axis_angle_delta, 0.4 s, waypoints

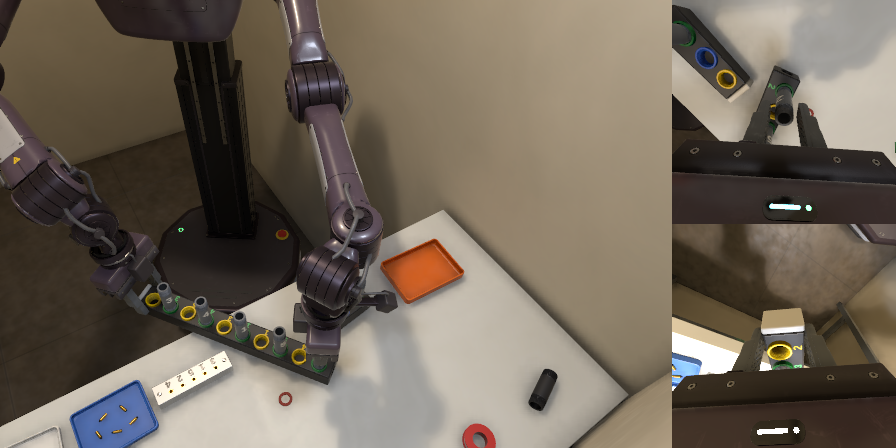R 550 -1 31, 8 23 -97, -94 34 0, 45. L 674 324 105, 0 0 -100, 100 -2 0, 30. Camera 1006 301 820, -64 5 -77, -1 100 7

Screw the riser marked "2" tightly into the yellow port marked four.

right position: 0.0 0.0 0.0; rotation: -0.80 0.60 0.04 0.2; gripper: 3.5
left position: 0.1 0.1 0.0; rotation: -0.01 0.00 -1.00 42.5; gripper: 0.0
